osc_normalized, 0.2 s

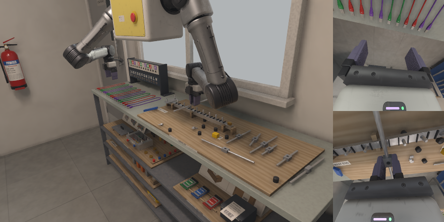R 219 -70 916, 0 0 -100, -2 -100 0, 19. L 39 569 991, 0 0 -100, 0 -100 0, 94. Base. Camera -559 -888 1337, 54 75 -38, 80 -60 -6

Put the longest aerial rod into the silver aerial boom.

[0.035, 0.294, 0.018, 0.000, 0.000, 0.000, 1.00, 0.000, 0.000, 0.000, 0.000, 0.000, 0.000, -1.00, 0.000, 0.000, 0.000]
